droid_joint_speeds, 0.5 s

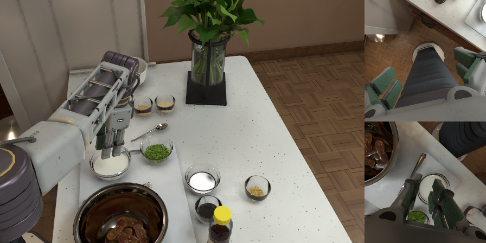R joints 9 96 -17 114 103 -91 45, 392 -462 159, -24 11 -97, 40 92 0, 26. L joints 107 21 -81 116 -69 96 -83, 349 -49 347, 0 0 -100, 0 -100 0, 112. Torso joints 456. Camera -20 -975 851, 60 41 -69, 56 -83 0

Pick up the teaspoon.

[0.40, -0.64, -0.14, -0.20, -0.46, -0.45, 0.07, 0.77, 0.00, 0.00, 0.00, 0.00, 0.00, 0.00, 0.00, 0.00, -0.001]
